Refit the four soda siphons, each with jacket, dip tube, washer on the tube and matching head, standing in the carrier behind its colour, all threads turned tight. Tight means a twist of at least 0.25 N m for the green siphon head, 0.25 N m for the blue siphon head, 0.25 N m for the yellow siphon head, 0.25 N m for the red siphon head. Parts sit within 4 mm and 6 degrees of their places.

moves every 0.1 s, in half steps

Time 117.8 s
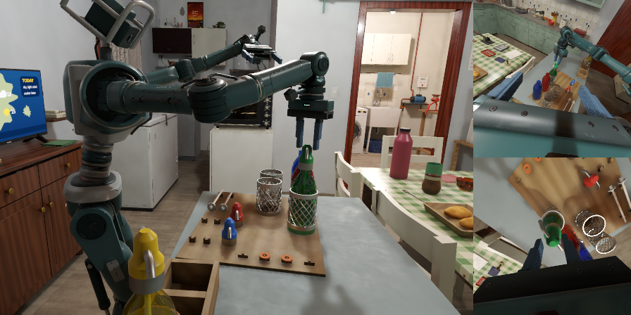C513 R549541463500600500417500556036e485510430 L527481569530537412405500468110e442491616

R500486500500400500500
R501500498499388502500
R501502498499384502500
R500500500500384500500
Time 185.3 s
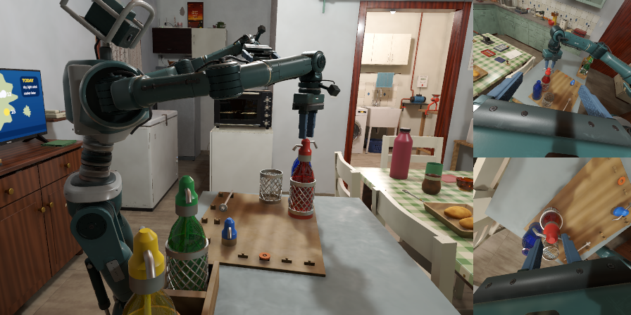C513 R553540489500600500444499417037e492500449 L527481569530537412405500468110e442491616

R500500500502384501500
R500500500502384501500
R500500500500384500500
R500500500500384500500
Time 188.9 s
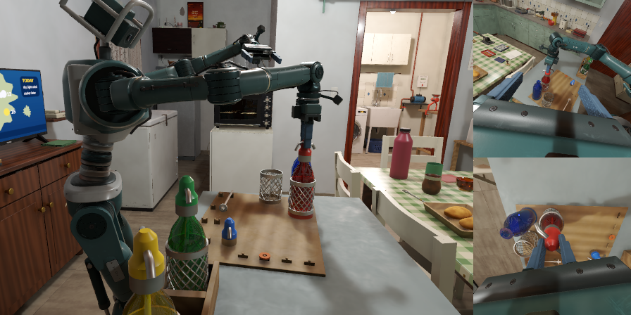C513 R553547489501600500507500400026e492503447 L527481569530537412405500468110e442491616

R500526500501554503500
R498526499499552502500
R499526497499550502500
R501526498500550504500
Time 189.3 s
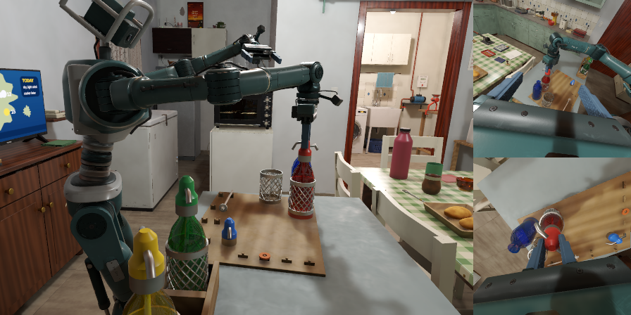C513 R553547489502600500464501407026e492503447 L527481569530537412405500468110e442491616

R501524498500550504500
R499524497501552503500
R501522498499542502500
R501522498499528502500
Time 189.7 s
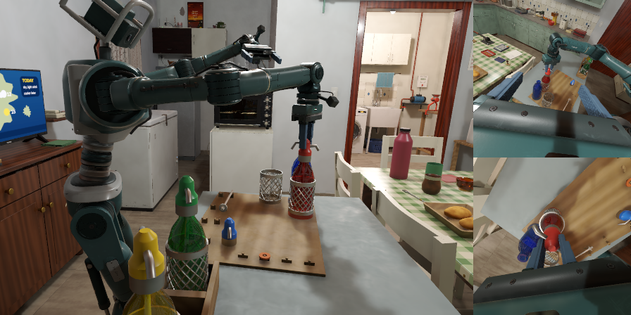C513 R553548489501600500436501423027e492503447 L527481569530537412405500468110e442491616

R501522498499522502500
R501522498501520503500
R503502499500496500500
hold
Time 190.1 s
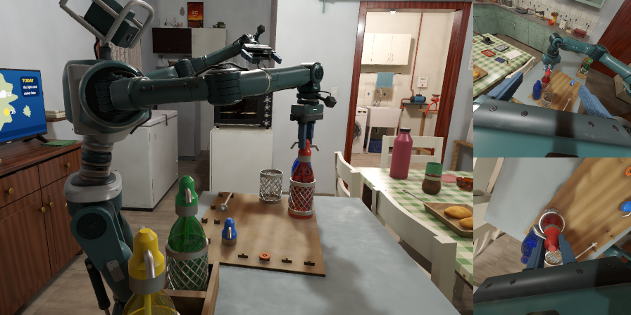C513 R553548489501600500432501427026e492503447 L527481569530537412405500468110e442491616

R503502499500496500500
hold
hold
R503502499500496500500
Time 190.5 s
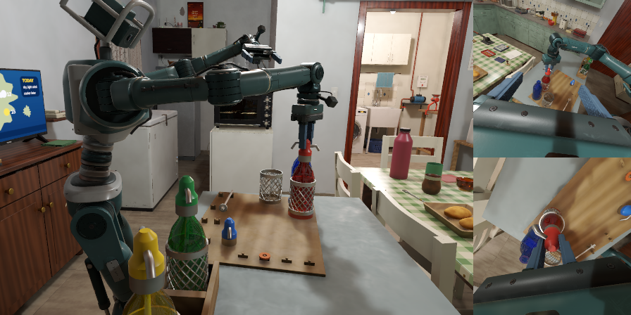C513 R553548489501600500433501426026e492503447 L527481569530537412405500468110e442491616

R503504499501494503510
R500504500501496503509
R499500502500498500500
hold
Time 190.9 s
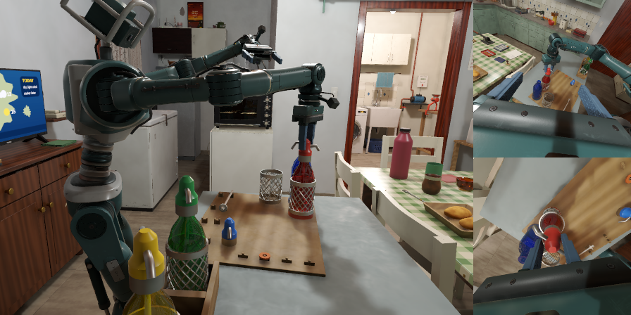C513 R554549489499600500436500424035e493504447 L528481569530538412405500468110e442491616

hold
R501500498496494495500
R502502496492484489500
R502500496486472479500
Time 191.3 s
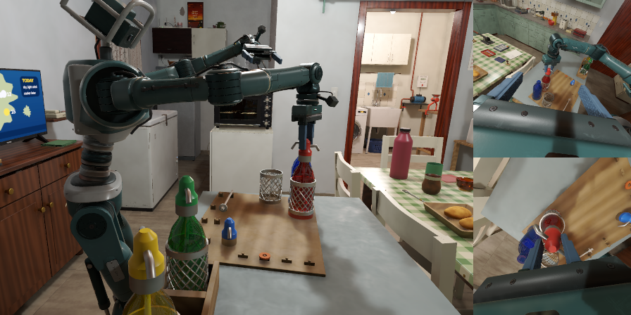C513 R554548489504600497440500420035e492503446 L527481569530537412405500468110e442491616

R503498495480460469500
R505498496478452459500
R505498498483448455500
R506496501487448455500
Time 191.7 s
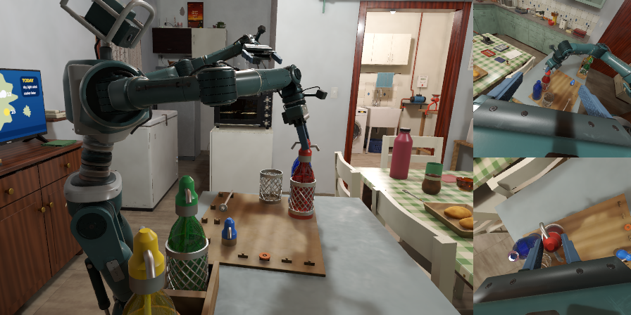C513 R555548488535593490471501404035e488503436 L527481569530537412405500468110e442491616

R505496503491448452500
R502496505495452457500
R501496507499458463500
R502496505502470474500
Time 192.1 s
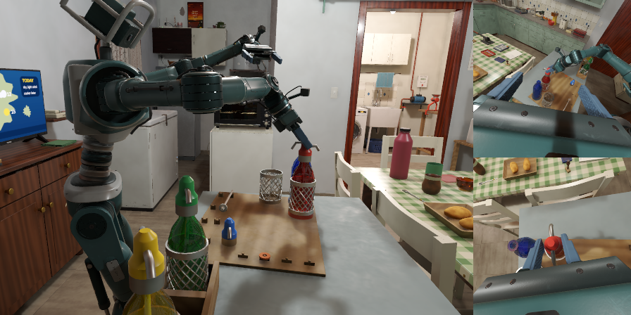C513 R556546489565576505507500400035e480506423 L527481569530537412405500468110e442491616

R501498503502482483480
hold
R500500500501498498500
hold
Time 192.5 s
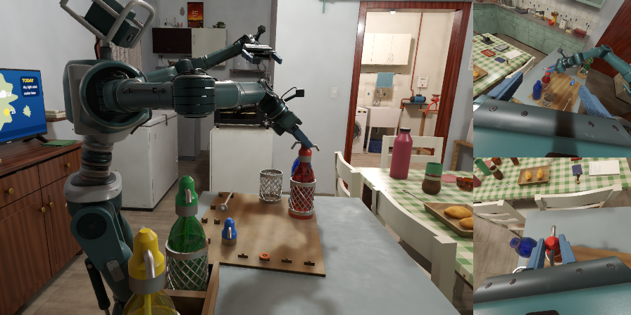C513 R556546489570571511515500401027e478508420 L527481569530537412405500468110e442491616

hold
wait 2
R499490502
R499476502
R502450501
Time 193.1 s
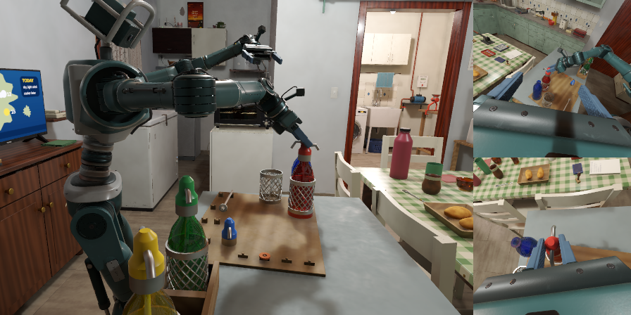C513 R556545490569571511515500401026e478507420 L528482569530538412405500468110e442491616

R498434495
R493432483499504497500e492478494
R487444464501506498500e482480484
R481462445501510498500
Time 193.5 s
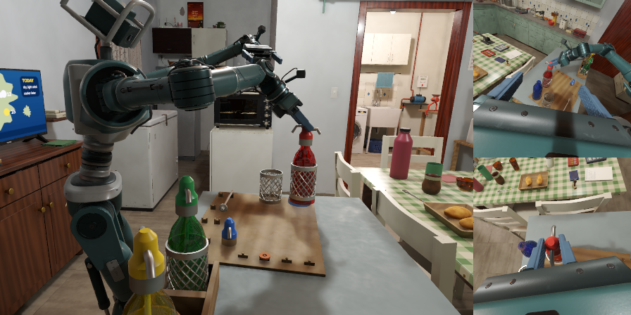C513 R554532486570571509513500401026e476503418 L528481569530537412405500468110e442491616

R474478425501514498500
R470488414500516500500
R468494406500516500500
R466496405499516497500
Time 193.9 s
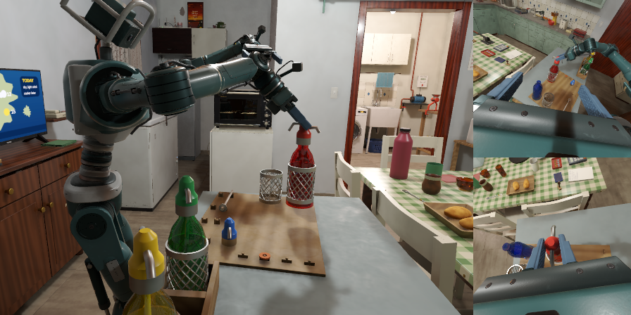C513 R549529470570571503503500400026e465505408 L528481569530537412405500468110e442491616

R466496405499518497500
R466498405500518500500
R466498405500516500500
R466498405500516500500
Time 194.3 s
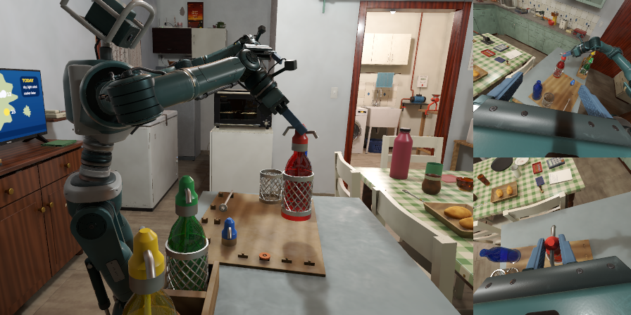C513 R542529446570571492489500401026e451510400 L528481569530537412405500468110e442491616

R466496405500518500500
R466496405500518500500
R466496405501516498500
R466496405501518498500e438524488
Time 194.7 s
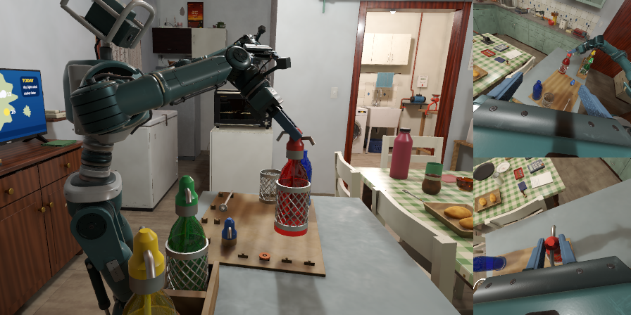C513 R535529425568571484476500403026e437513395 L528481569530537412405500468110e442491616

R464496405498518499500
R467496408498516499500
R466498405500518500500
R466494405501518498500
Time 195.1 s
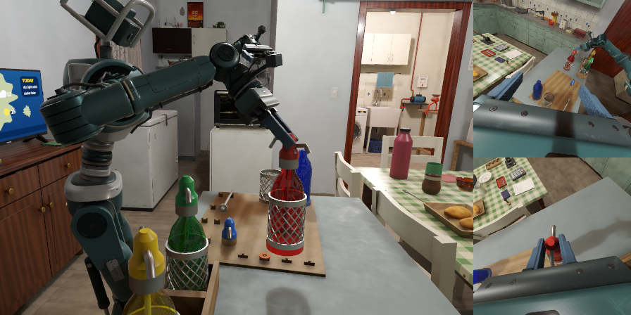C513 R527529403566571474463500407026e426517393 L528482569530538412405500468110e442491616

R466496405500518500500
R465496407500516500500e466514500
R465496407500516500500e468518501
R465494407499518497500e474512502
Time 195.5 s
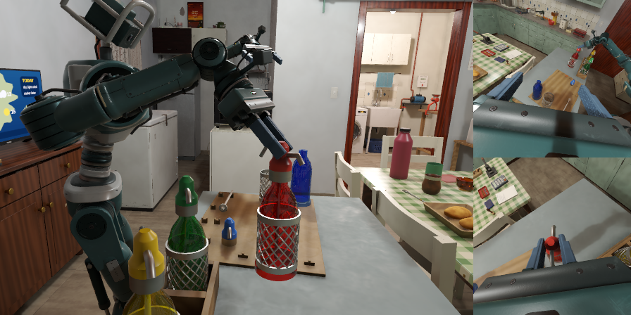C513 R521530385562571467453500412026e418520393 L528482569530538412405500468110e442491616

R465494407499518497500e478506502
R465496407500518500500e481502501
R464496405500518500500e488502501
R464496405498518499500e493504501
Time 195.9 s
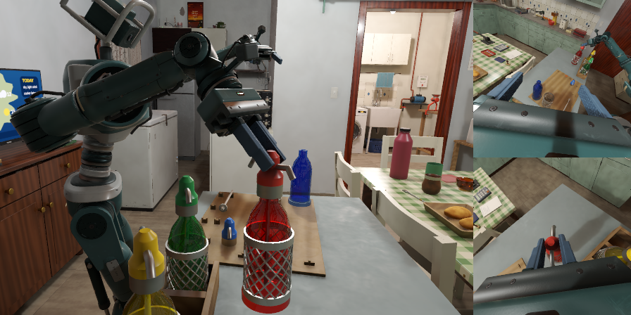C513 R513529361556571458440500420026e414521393 L528482569530538412405500468110e442491616

R465494407498516499500
R465494407500516500500
R464496409500518500500
R465494407498518499500
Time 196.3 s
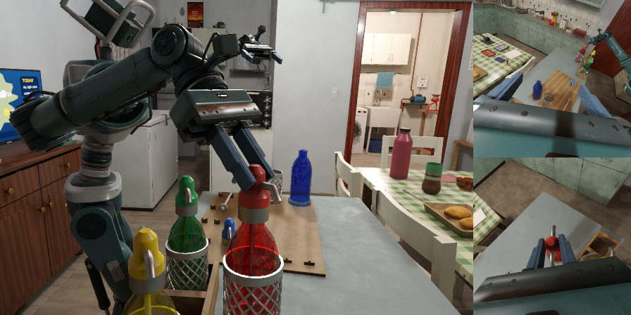C513 R505529339550571451430500428026e414520393 L528481569530538412405500468110e442491616

R465494407498518499500e519494499
R464494409499516497500e526498498
R460494412499516497500
R450496419500518500500
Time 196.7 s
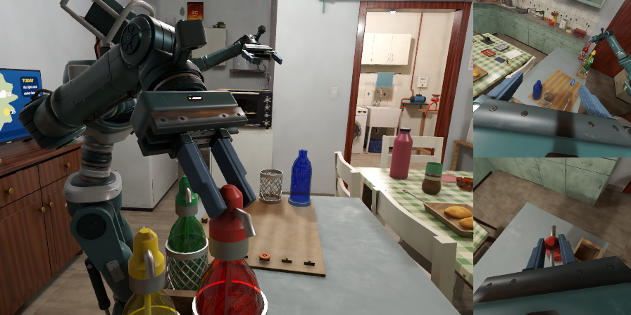C513 R497530319544571445422501438026e419519393 L528482569530538412405500468110e442491616

R438494429499518502500
R425494445498518499500
R419494465498516499500e470506502
R425494483498514499500e466512500
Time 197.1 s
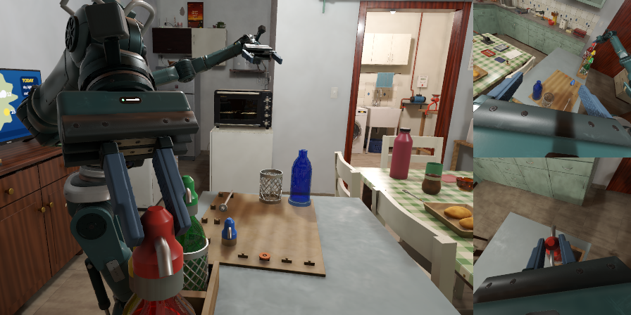C513 R482529306536571440414500449026e417517393 L528481569530538412405500468110e442491616

R445494496500510500500
R472496501
R492496503
R501496503498500499500
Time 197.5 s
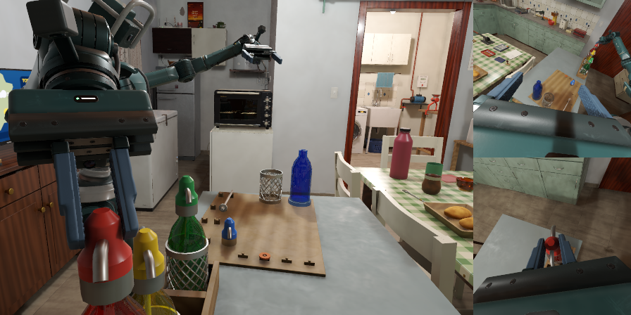C513 R474529305533571438412500453026e413519393 L527481569530538412405500468110e442491616

R499496502
hold
hold
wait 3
R499494502
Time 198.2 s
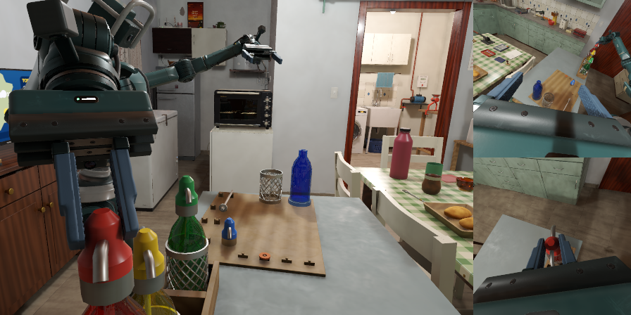C513 R474530305533571438412500453026e412519393 L528481569530538412405500468110e442491616

R498492504
hold
hold
hold
R496500500
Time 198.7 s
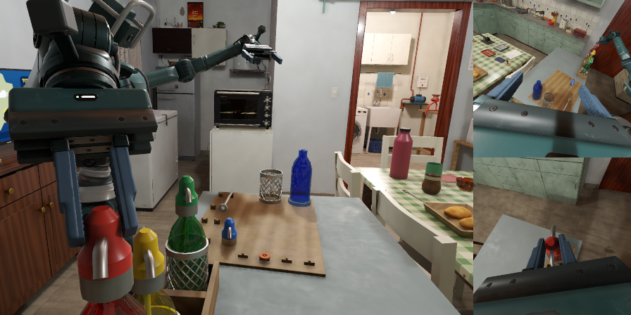C513 R474529305533571438412500453026e412519393 L528481569530538412405500468110e442491616

R493504501
R491510500
R490516502
R495524502
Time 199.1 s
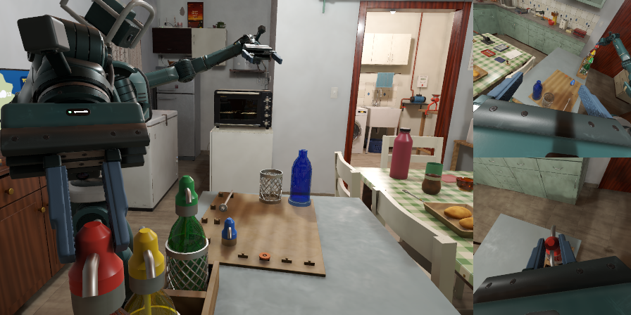C513 R472533304533571438412500453026e410520394 L528481569530538412405500468110e442491616

R497528501
R499534502
R496554498
R493570492
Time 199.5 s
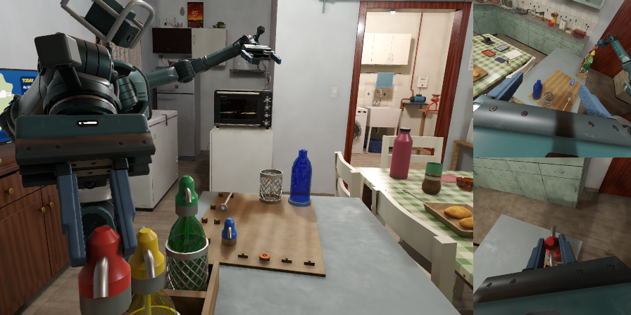C513 R473534307535567434412499452027e408522394 L527481571530537412405500468110e442491616

R492584485e500528504
R491588477
R507518483502500501500
R507518479 L508500475
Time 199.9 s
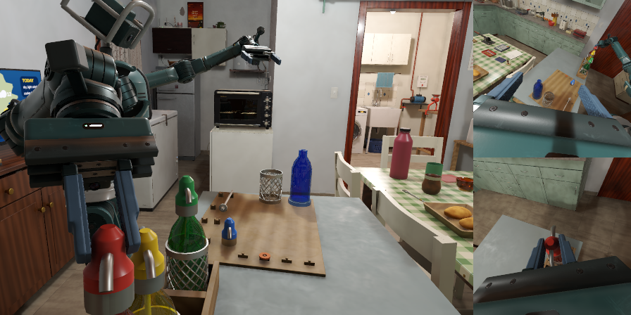C513 R473535309535565433412497452027e406524395 L527482571530537412405500467110e442491616

R507520481
L501498503
hold
hold
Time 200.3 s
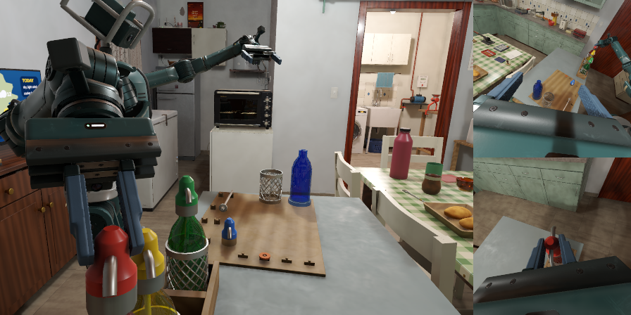C513 R474534307535564432412497452027e406524395 L527482570530537412405500468110e442491616

R498520490
R497518492
R497516494
R497514494
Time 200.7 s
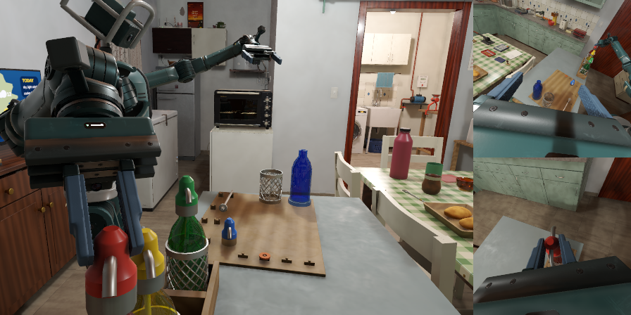C513 R474534307535565433412498452027e406524395 L527482569530537412405500468110e442491616

hold
R497510496
hold
R497508496
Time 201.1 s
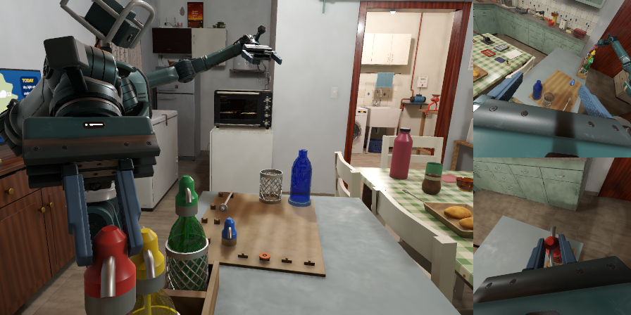C513 R474534307535565433412498452027e406524395 L527482569530537412405500468110e442491616

R496506495504500500500
R497502494507500499500
R493494492509502500500
R490484488511502501500
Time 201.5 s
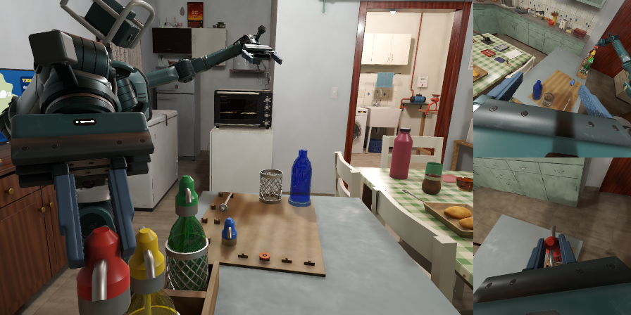C513 R473534305535569437412500452026e408522394 L528482569530538412405500468110e442491616

R491480491507502504500
R493480496503500504500
R496486498
R498492499500500500500
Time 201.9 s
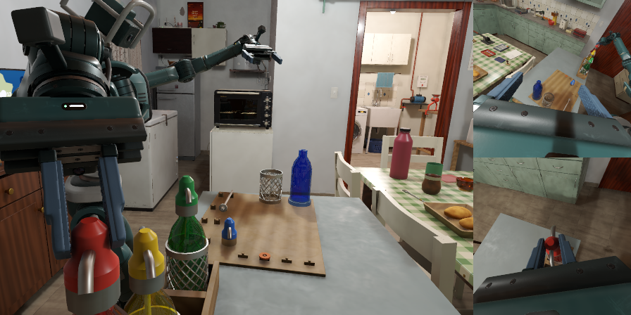C513 R472531304533572439412500453026e411519393 L528482569530538412405500468110e442491616

hold
hold
hold
R502496505
R505494507
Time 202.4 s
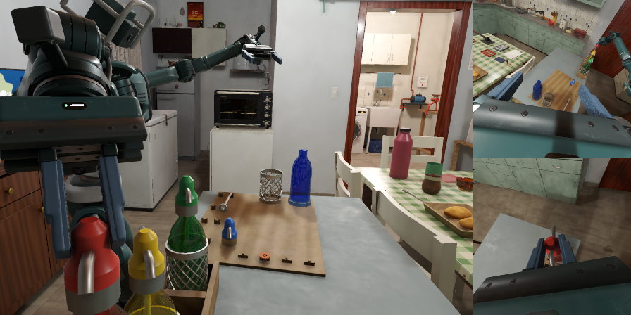C513 R472531304533572439412500453026e411518393 L528482569530538412405500468110e442491616

R507494508
R506498505
R505504503
R505506503
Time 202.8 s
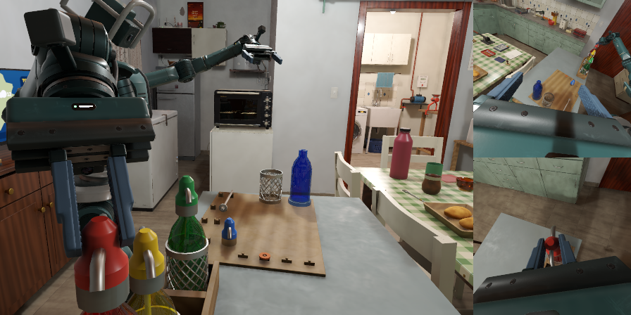C513 R473532305533572439412500453026e411519393 L528482569530538412405500468110e442491616

R505506503
R501506503
R499506502
R499506502
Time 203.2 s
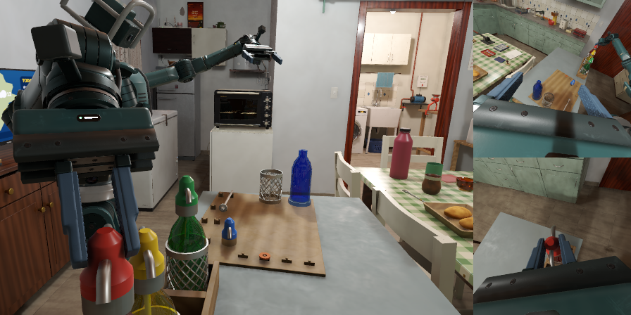C513 R474534305533572439412500453026e411519393 L528482569530538412405500468110e442491616

R501506503e501512503
R499504502
R499502502
hold
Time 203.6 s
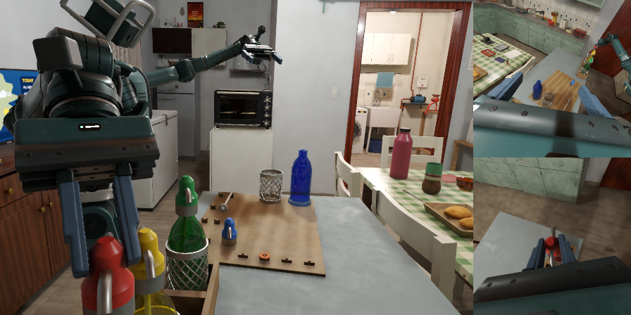C513 R474536305533572439412500453026e411521394 L528482569530538412405500468110e442491616

hold
hold
R499518502
R499538502
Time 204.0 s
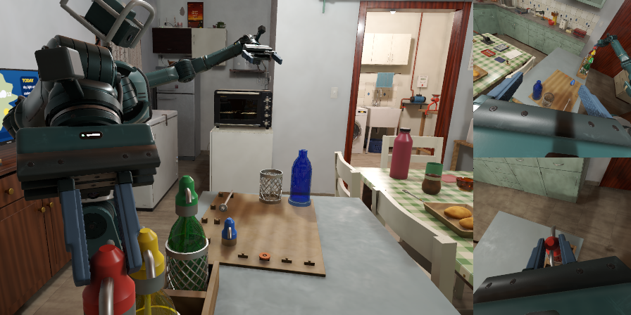C513 R474539305533572439412500453026e411522394 L528482569530538412405500468110e442491616

R499542502
R499534502
R498522504
R498510504
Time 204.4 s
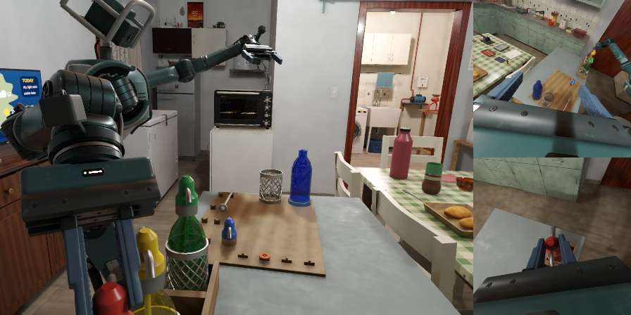C513 R474546305533571438412500453026e409525394 L528482569530538412405500468110e442491616

hold
R500504500
R500504500
hold
R500498500500500500500
hold
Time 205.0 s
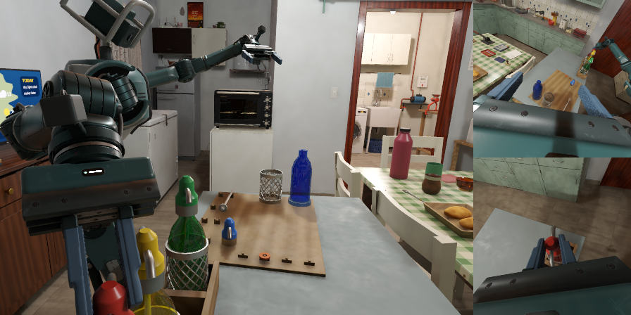C513 R474546305533571438412500453026e409525395 L527482569530538412405500468110e442491616

hold
hold
R499496502
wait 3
R499496502500500500515
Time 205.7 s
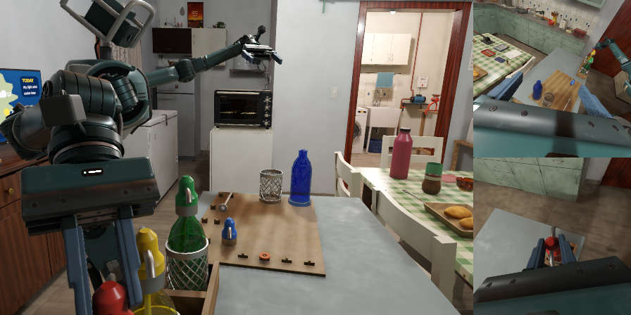C513 R474546305533571438412500453026e409525395 L528482569530538412405500468110e442491616

R500500500
R500502500
hold
hold
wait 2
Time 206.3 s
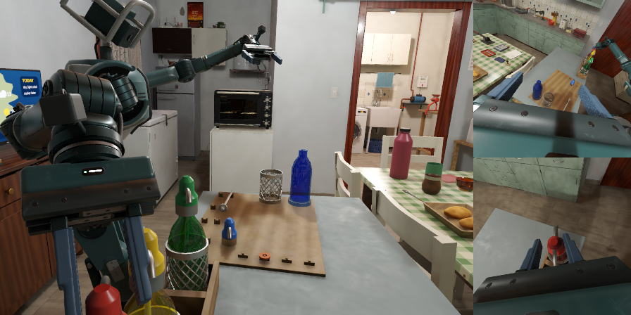C513 R474546305533571438412500453041e409525394 L527482569530537412405500468110e442491616

hold
R500502500
hold
R500502500
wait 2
R499498502
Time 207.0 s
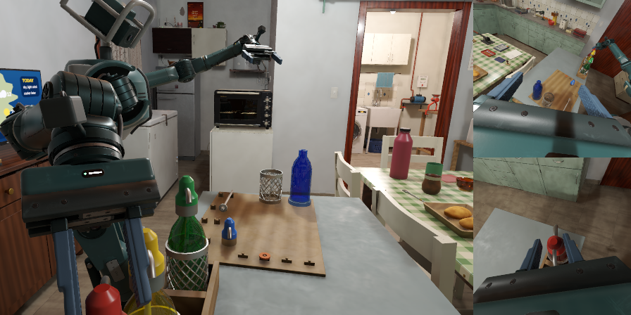C513 R474546305533571438412500453041e409525395 L527482569530537412405500468110e442491616

R495492509
R495482522502500501540
R509472548504500502540
R529464569505498503540
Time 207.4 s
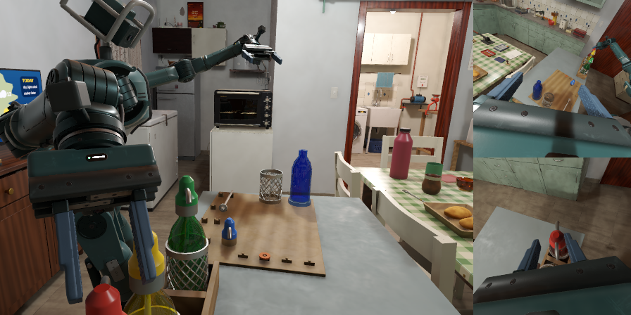C513 R474542311533572439412500453052e405524395 L527482569530538412405500468110e442491616

R549464584509496505540e505494498
R562468593511494506532
R564474597511494506500
R556484599512496506500
